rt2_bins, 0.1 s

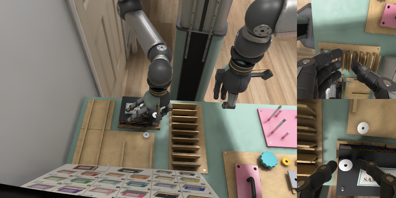R 370 -101 63, 3 -4 -100, 37 -93 5, 32, tips 0 -26 145, 23 103 129, 0 24 147, -23 103 129. L 353 119 217, 1 0 -100, 98 20 1, 15, tips 0 17 145, 23 -16 147, 0 -15 147, -23 -16 147. Base. Camera 793 0 783, -55 -17 -82, -26 96 -2

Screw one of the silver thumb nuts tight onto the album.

0 128 128 129 128 128 127 217 128 131 128 128 128 128 128 127 128 128 128 128 128 128 128 128 128 128 225 128 128 128 128 128 128 128 128 128 128 128 128 128 128 128
